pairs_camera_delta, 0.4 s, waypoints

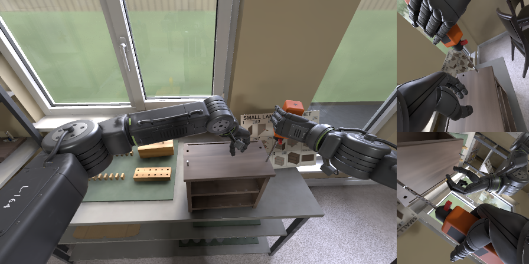R 250 -37 497, 22 -47 85, -98 -11 19, 38, tips 6 3 106, 17 62 109, 3 45 101, -10 45 98, -27 66 93. L 128 62 551, 0 77 64, -80 39 -46, 22, tips 12 -22 105, 20 -57 105, 5 -57 105, -8 -34 55, -18 -33 50. Base. Head -2 40. Camera 1480, 0 -77 -64

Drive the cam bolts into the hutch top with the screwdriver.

R: position x=+1 y=+2 z=+2 rotation rx=+0.1 ry=+0.1 rz=-0.1 grip=-15 thumb thumb_x=-1 thumb_y=+18 thumb_z=+1 index index_x=+0 index_y=-21 index_z=-4 middle middle_x=+1 middle_y=-11 middle_z=-7 ring ring_x=+1 ring_y=-10 ring_z=-6 little little_x=+1 little_y=-1 little_z=+0 | L: position x=+0 y=+0 z=+0 grip=-1 thumb thumb_x=+0 thumb_y=+0 thumb_z=+0 middle middle_x=+0 middle_y=+1 middle_z=+0 ring ring_x=+0 ring_y=+0 ring_z=-1 little little_x=+0 little_y=+0 little_z=+0 | base forward=+0 left=+0 turn_left=+0.0 | head pan=-0.2 tilt=+0.0
